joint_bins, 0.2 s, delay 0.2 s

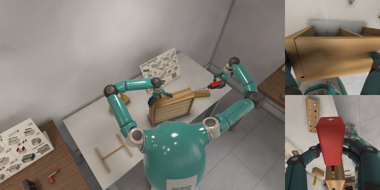R joints 92 95 -67 78 -62 98 -3, 461 -461 273, -5 27 -96, -98 -20 -1, 35, tips 0 -27 145, 12 25 146, -12 24 145. L joints 117 53 -74 117 -73 78 10, 377 11 263, 4 -18 -98, 18 -97 19, 126, tips 0 92 135, 12 -91 135, -12 -91 136. Torso joints 450. Base. Camera -394 236 1403, 59 -7 -80, -14 -99 -2

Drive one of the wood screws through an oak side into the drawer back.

128 127 128 130 128 127 131 40 128 128 128 128 128 128 128 128 128 128 128 128 128 128 128 128 255 128 128 128 128 128 128 128 128 128 128 128 128 128
